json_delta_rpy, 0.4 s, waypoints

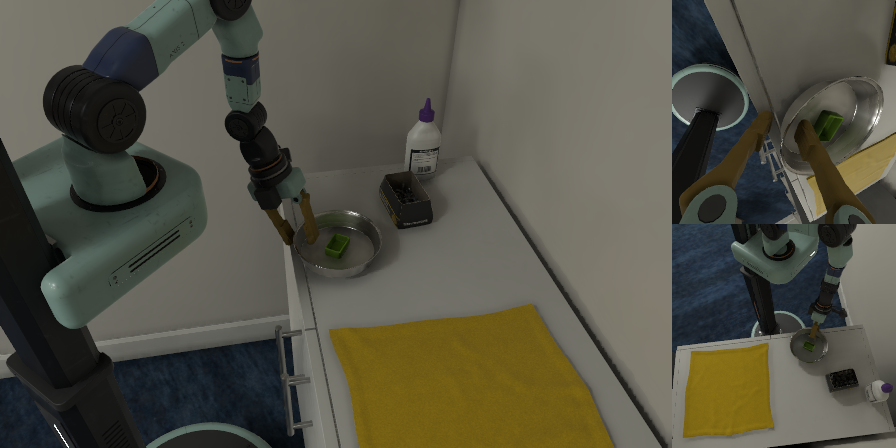R 305 -90 30, 9 -35 -93, 23 -91 36, 30. Camera -254 -553 679, 62 43 -65, 57 -82 0

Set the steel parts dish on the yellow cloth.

{"arm": {"grip": 0.02}}
